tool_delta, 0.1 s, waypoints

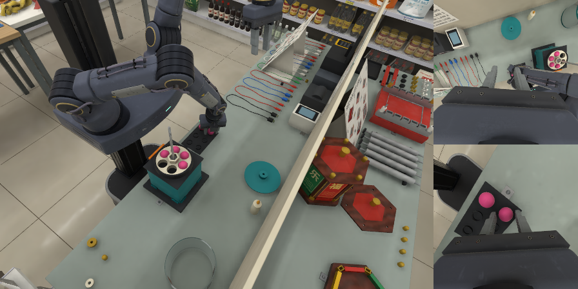R 28 837 707, -4 98 21, 99 0 17, 42. L 158 383 660, 12 98 -16, -80 0 -60, 37. Base. Camera 865, 5 80 60, 100 -7 0

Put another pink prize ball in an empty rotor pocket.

R500500499500499499458 L500500500500500501500 B500500500
